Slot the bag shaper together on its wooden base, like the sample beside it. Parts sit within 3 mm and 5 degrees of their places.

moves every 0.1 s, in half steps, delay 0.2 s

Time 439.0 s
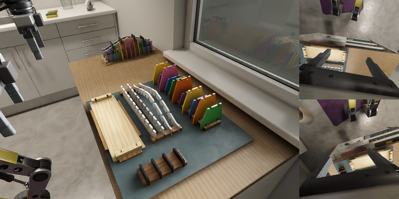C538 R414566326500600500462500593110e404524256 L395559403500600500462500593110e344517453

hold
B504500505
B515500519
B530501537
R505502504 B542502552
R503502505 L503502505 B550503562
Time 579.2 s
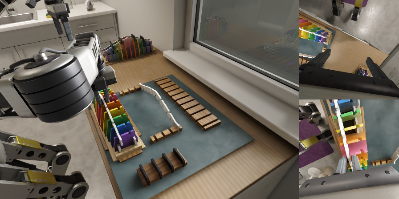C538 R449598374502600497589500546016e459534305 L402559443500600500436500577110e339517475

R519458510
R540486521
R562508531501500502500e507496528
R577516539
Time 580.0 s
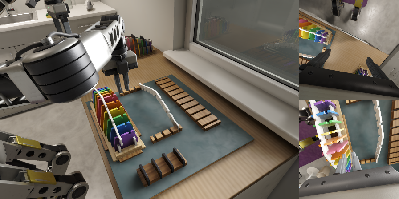C538 R469591384501600498589501546016e460531313 L402560443500600500436500577110e339517475

R588518544502500499500
R585518544
R573524534502498499500
R551532524
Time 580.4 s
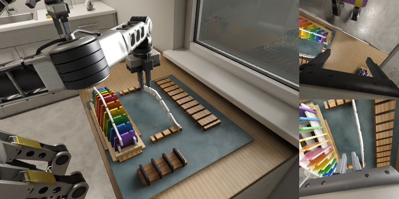C538 R488595394500600499589501545016e462534325 L402560443500600500436500577110e339517475

R529536514502500499500
R511536507e499510510
R503526501
R500512500
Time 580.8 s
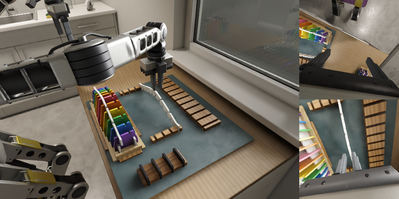C538 R497602398499600500589501546016e462539336 L402560443500600500436500577110e339517475

hold
hold
hold
R500508500
R501516502
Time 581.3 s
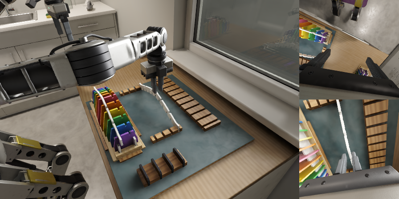C538 R497604398500600500589500546016e462540336 L402560443500600500436500577110e339517475

R500528500
R500536500502500499500
R498532501
R500520500
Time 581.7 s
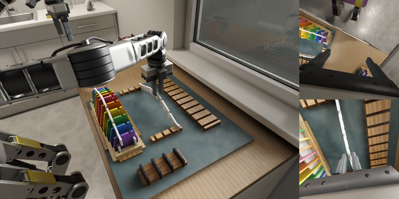C538 R497608398500600500589500546016e462541337 L402560443500600500436500577110e339517475

R500508500
R500504500
hold
R500500500500500500484
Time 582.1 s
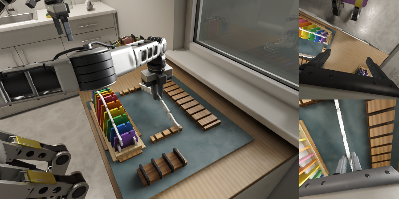C538 R497612399500600501589499546016e463543337 L402560443500600500436500577110e339517475

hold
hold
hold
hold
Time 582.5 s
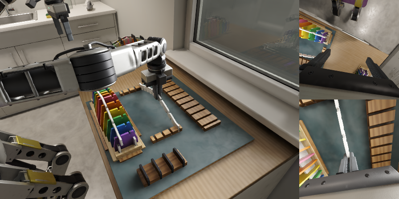C538 R497612398500600501589500546005e463544337 L402560443500600500436500577110e339517475

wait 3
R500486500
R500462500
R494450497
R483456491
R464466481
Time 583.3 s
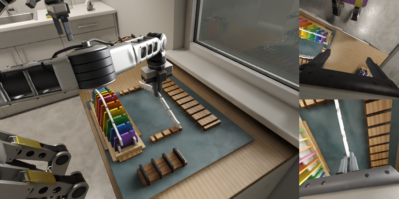C538 R497607398500600501589499546006e463542336 L402560443500600500436500577110e339517475

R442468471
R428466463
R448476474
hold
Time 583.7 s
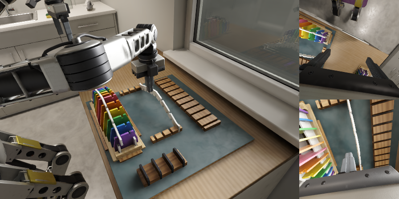C538 R488599394501600501589499546000e462537328 L402560443500600500436500577110e339517475

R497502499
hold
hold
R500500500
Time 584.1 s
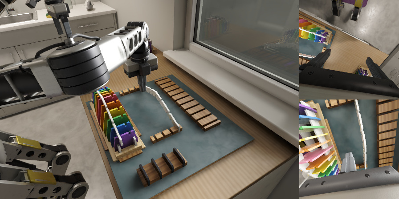C538 R483597391501600501589499546000e462535322 L402560443500600500436500577110e339517475

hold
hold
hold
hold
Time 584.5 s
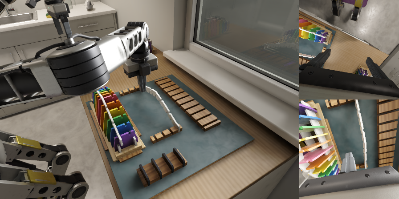C538 R483597391500600501589499546000e462535322 L402560443500600500436500577110e339517475

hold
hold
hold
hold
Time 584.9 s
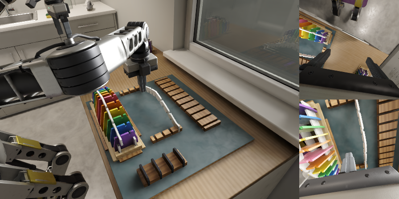C538 R483597391500600501589499546000e462535322 L402560443500600500436500577110e339517475

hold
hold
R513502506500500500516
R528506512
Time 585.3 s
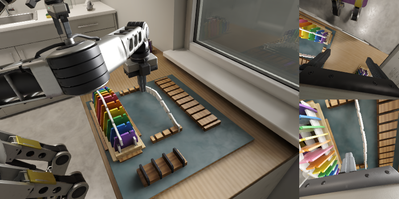C538 R483597391500600501589499546000e462535322 L402560443500600500436500577110e339517475

R548510523
R563514529
R554514527
R538512518
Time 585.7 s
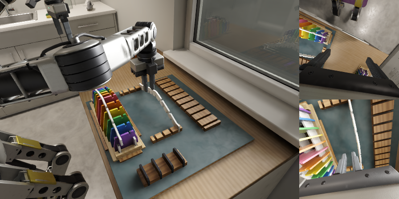C538 R491599395500600500589500546016e462537327 L402559443500600500436500577110e339517475

R518518508
R507526500
R502520499
hold
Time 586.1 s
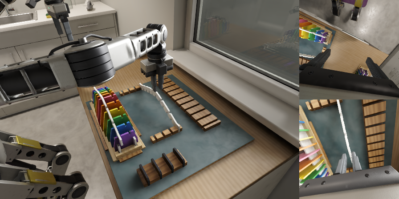C538 R498603398500600501589500546016e462540335 L402560443500600500436500577110e339517475

hold
hold
hold
R500502500
R501508502498500501500
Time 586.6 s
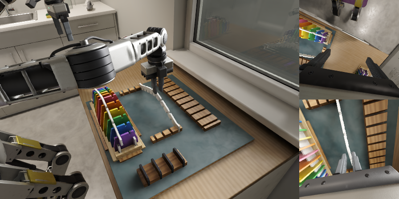C538 R498604398500600501589500546016e462541335 L402560443500600500436500577110e339517475

R501516502
R498528501
R500536500
R500530500
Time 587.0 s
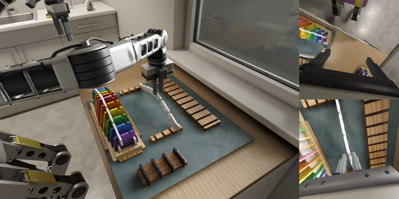C538 R498607398500600500589500546016e462542336 L402560443500600500436500577110e339517475

R500520500
hold
R500502500
R500500500500500500484
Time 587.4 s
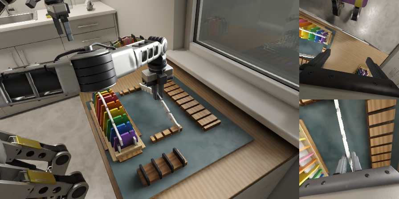C538 R498612398500600500589500546016e463544337 L402560443500600500436500577110e339517475

hold
hold
hold
R500498500
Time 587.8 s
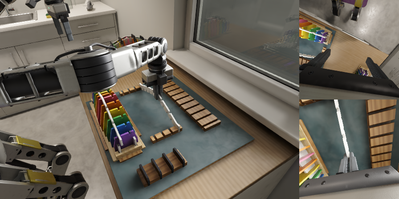C538 R498612398500600500589500546005e463545337 L402560443500600500436500577110e339517475

R500488500
R500474500
R500458500
R497448499
R487454494
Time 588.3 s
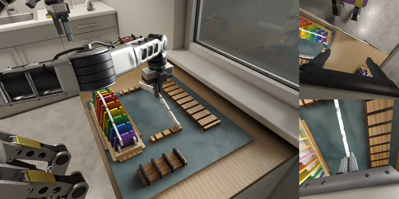C538 R498609398500600500589500546005e463543337 L402560443500600500436500577110e339517475

R474468487
R454474476e499474454
R434472466
R421470462
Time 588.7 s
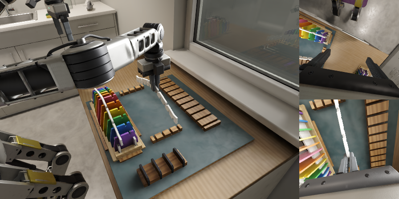C538 R494600396500600500589500546005e462539333 L402560443500600500436500577110e339517475

R417470460
R416470458
R416468458499502503500
R420468461
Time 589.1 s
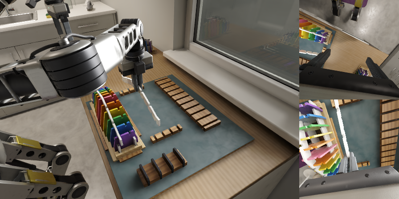C538 R477594388500600500589500546005e462534319 L402560443500600500436500577110e339517475

R425470462e488488459
R443482473e490490471
R462498482e495496482
R482516492
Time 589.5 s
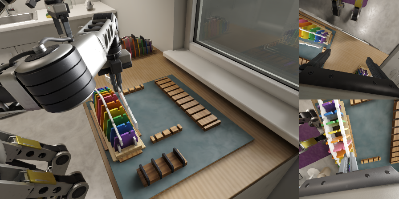C538 R461587380500600500589500545005e459532308 L402559443500600500436500577110e339517475

R496526498
R500520500
hold
hold
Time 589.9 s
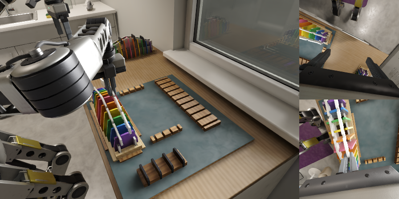C538 R457591378499600500589501545005e459532306 L402560443500600500436500577110e339517475

hold
R502502499503498501500
R503508501504498500500
R501516502
R498520501
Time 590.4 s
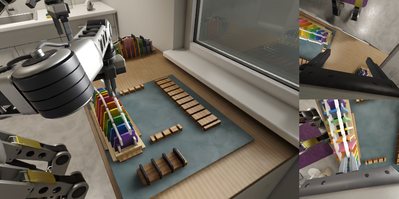C538 R457591378499600500589501546005e459533306 L402560443500600500436500577110e339517475

R498522501
R498522501
R500520500501500502500
R500520500
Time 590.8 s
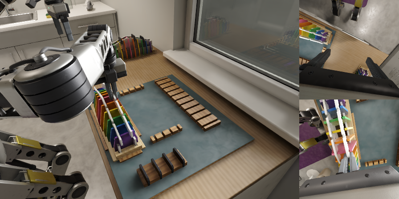C538 R458595378500600502589500546005e459534306 L402560443500600500436500577110e339517475

R500518500500500500500
R500516500496500498500
R500516500
hold
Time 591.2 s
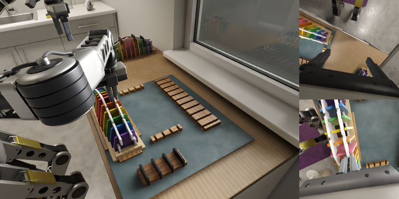C538 R458598378500600502589499546005e459536305 L402559443500600500436500577110e339517475

R500516500
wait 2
R502508499
R501502497501500502500
R502500496
R502498496
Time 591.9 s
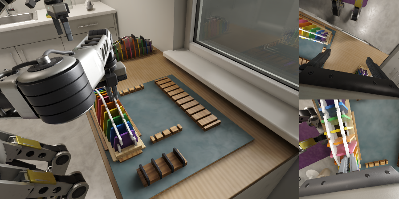C538 R458598378500600501589499546005e459535306 L402560443500600500436500577110e339517475

R502500496
R503500494
R503504494
R502510496
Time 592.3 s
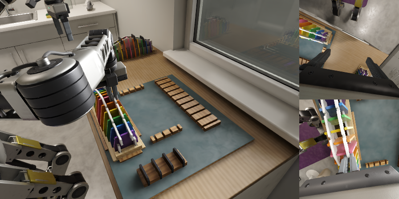C538 R458598378500600502589499546005e459536305 L402559443500600500436500577110e339517475

R502514496497500499500
R502516496
R500516500497500499500
R499516503495500499500
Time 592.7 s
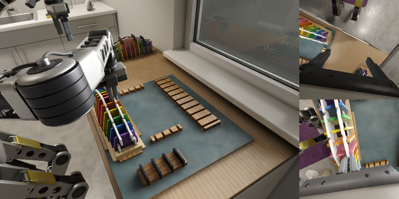C538 R458598378500600502589499546005e459536305 L402559443500600500436500577110e339517475

R499516503495500499500
R498514504495500499500
hold
hold
